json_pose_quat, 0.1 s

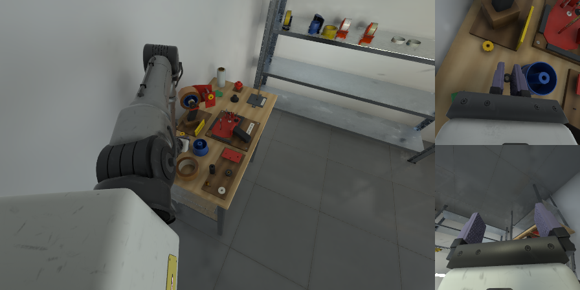R 596 -166 423, 7 9 -99, -98 -16 -8, 94. L 39 627 71, 25 74 -63, 95 -32 0, 15. Base. Head 86 54. Camera 165 72 789, 4 58 -81, 100 -7 0
{"right": {"position": [0.596, -0.166, 0.423], "rotation": [0.058, -0.762, 0.645, 0.005], "gripper": 0.094}, "left": {"position": [0.039, 0.627, 0.071], "rotation": [0.251, -0.732, -0.528, -0.350], "gripper": 0.015}, "base": [0.000, 0.000, 0.000], "head": [1.500, 0.949]}

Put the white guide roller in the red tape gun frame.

{"right": {"position": [0.596, -0.165, 0.423]}, "left": {"position": [0.060, 0.650, 0.105], "rotation": [0.265, -0.709, -0.558, -0.340], "gripper": 0.000}}
